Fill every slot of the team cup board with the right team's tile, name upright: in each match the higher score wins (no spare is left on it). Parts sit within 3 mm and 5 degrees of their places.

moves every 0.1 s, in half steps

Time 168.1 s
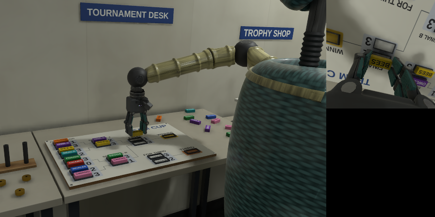C517 R475623574500600500413500451055e589538596

hold
hold
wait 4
R500510500
R500522500
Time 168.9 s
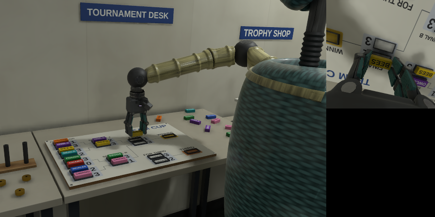C517 R475624574500600500413500450055e589538596

R500526500
R500522500
R500514498
R500510498
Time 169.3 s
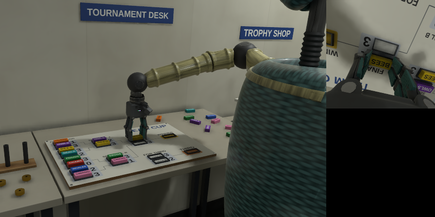C517 R475629574500600500413500450055e588540596

hold
hold
R500502500500500500515
hold
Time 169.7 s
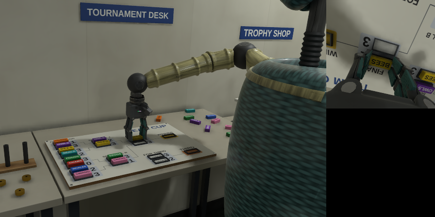C517 R475629574500600500413500451055e588540596

hold
hold
hold
hold
R500490500
